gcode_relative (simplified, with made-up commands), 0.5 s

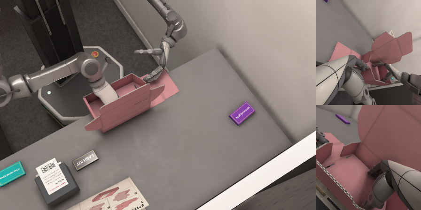R 486 -130 870, -2 0 -100, 99 -11 -2, 100, tips 9 -6 134, 25 109 135, 6 112 136, -11 110 131. L 462 68 928, -46 -88 -6, -83 41 36, 104, tips 9 10 133, 25 -112 135, 7 -113 136, -12 -113 131. Base. Camera 951 -451 2170, -23 32 -92, 74 68 5

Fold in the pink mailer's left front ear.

T1 G91 G1 X-0.2 Y-0.4 Z0.1 A0.0 B0.0 C0.0 S103.3
T1 M100 (thumb) -0.2 -1.1 -0.8
T1 M100 (middle) 0.2 -2.6 0.0
T2 G91 G1 X-13.6 Y-54.7 Z0.3 A-1.1 B-0.2 C-1.3 S103.7
T2 M100 (index) -0.2 1.2 -0.1
